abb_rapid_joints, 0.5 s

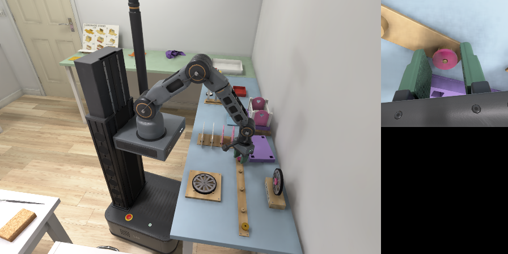R joints -5 43 100 0 37 -45, 529 39 30, 0 0 -100, -77 64 0, 37. Torso joints 474. Base. Camera 522 -782 785, -24 77 -59, 95 32 2
MoveAbsJ [-4.8,42.6,100.3,-0.1,37.1,-45.4], vmax, fine, tool0;
g_MoveTo 37.0;
Set_torso [474.3];
Set_base [0.0,0.0,0.0];

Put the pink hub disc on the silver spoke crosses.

g_MoveTo 17.0;
